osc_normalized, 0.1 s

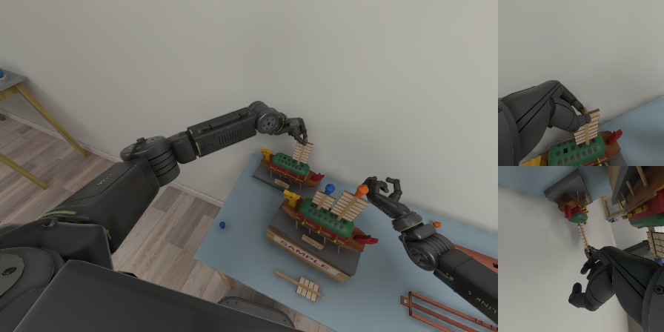R 537 -259 245, 94 2 35, 9 95 -30, 10, tips 15 23 90, 14 56 91, 5 36 62, -8 34 55, -18 33 50. L 635 -39 232, -9 -58 -81, -97 23 -5, 0, tips 15 -32 104, 14 -45 105, 6 -38 52, -8 -36 47, -18 -35 43. Base. Head 15 52. Camera 126 17 715, 59 16 -79, 25 -97 0

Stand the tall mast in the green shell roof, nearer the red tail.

[0.000, 0.000, 0.000, 0.000, 0.000, 0.000, 0.74, 0.000, 0.000, 0.000, 0.000, 0.000, 0.000, 0.000, 0.000, 0.000, 0.000, 0.000, 0.000, 0.000, 0.000, 0.000, 0.000, 0.000, 0.000, 0.000, 0.000, 0.000, 0.99, 0.000, 0.000, 0.000, 0.000, 0.000, 0.000, 0.000, 0.000, 0.000, 0.000, 0.000, 0.000, 0.000, 0.000, 0.000, 0.000, 0.000, 0.000, 0.000, 0.000]
